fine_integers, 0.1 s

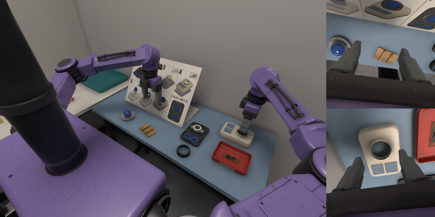R 605 -252 889, 0 0 -100, -100 5 0, 67. L 492 164 931, 0 0 -100, -6 -100 0, 72. Base. Camera 15 -242 1348, 65 46 -61, 57 -82 -2
60455,-25246,88938,-21614,22741,10,6700,49153,16364,93141,-31380,889,9,7219,0,0,0

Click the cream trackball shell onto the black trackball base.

60447,-25284,86837,-21612,22743,6,6700,49140,16375,93140,-31373,879,9,7219,13,1,3
